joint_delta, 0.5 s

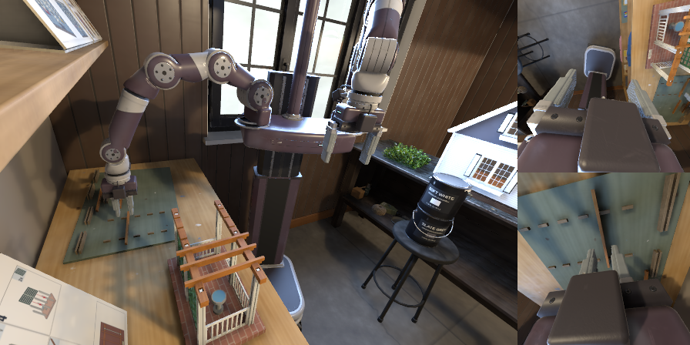R joints 70 61 25 67 1 26 -86, 214 -617 921, 1 0 -100, 27 -96 1, 28. L joints -28 17 13 94 0 56 28, 414 0 1243, 0 0 -100, 0 -100 0, 94. Torso joints 897. Base. Camera 900 -308 1448, -87 17 -46, 14 98 11

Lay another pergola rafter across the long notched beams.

R503545495467499493498492 B500500500
